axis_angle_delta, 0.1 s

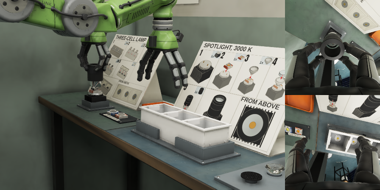R 502 -159 161, 4 3 -100, 17 -98 -3, 126, tips 18 -74 147, 18 74 147, -18 74 147, -18 -74 147. L 491 230 155, 0 0 -100, 48 -88 0, 50, tips 19 32 146, 18 -34 146, -18 -19 145, -18 18 144. Camera -249 -1058 346, 59 78 -20, 80 -60 1

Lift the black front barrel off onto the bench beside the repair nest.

right position: 0.0 0.0 0.0
left position: -0.1 0.1 1.3; rotation: -0.42 0.88 -0.24 0.1; gripper: 3.5; thumb: -0.1 -4.0 -1.8; index: 0.5 5.4 -3.1; middle: 0.5 3.2 -1.6; ring: 0.5 -3.0 -1.4
